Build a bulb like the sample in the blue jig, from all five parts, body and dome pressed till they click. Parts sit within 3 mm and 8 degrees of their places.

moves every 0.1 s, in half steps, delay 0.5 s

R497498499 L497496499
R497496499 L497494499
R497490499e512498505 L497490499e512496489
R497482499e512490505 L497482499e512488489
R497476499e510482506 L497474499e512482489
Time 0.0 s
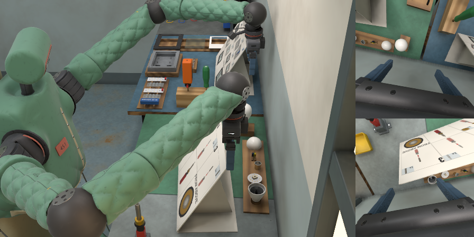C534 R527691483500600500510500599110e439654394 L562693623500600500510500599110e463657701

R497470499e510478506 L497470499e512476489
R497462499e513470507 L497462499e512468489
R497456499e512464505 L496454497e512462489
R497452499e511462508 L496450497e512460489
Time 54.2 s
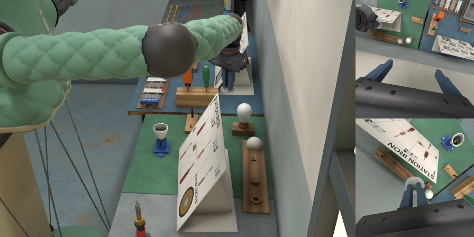C534 R529675561501600500421500562011e484586446 L562603623500600500510500599110e463567701

R422570523500478500500
R428578521500480500500
R430582522500482500500
R432586521500482500500e520558544
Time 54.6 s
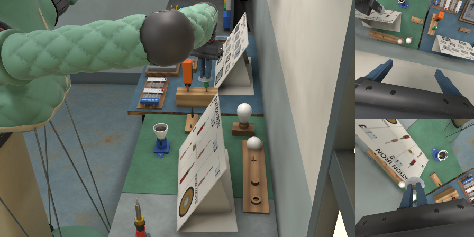C534 R509674570500600500410501544011e486585451 L562603623500600500510500599110e463567701

R434586520500482500500e518558545
R435588517500482500500e516562541
R441588516502484499500e514566540
R451586514502486499500e511564539
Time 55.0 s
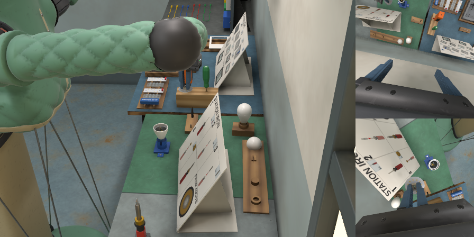C534 R491693576500600500404500528011e490594458 L563603623500600500510500599110e463567701

R462576508500488500500
R471566505500492500500
R482544505
R489528501
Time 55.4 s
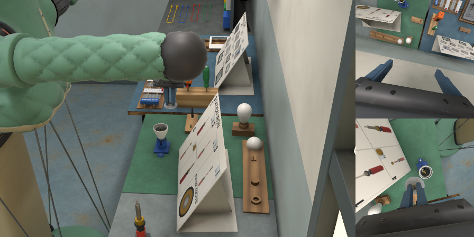C534 R477713581500600500401500514011e493606467 L562603623500600500510500599110e463567701

R495512498
R496500497500498500500
hold
hold
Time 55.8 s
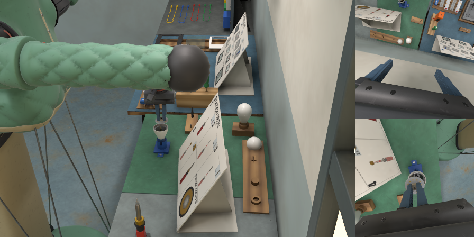C534 R472727582500600500400500508011e494616473 L563603623500600500510500599110e463567701

R499500498
R499502498
R497504499
R497506499
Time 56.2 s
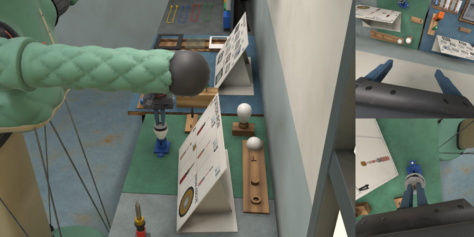C534 R471730582500600500400500508011e494617473 L562603623500600500510500599110e463567701

R497510499
R497514499
R497512499
R497510499
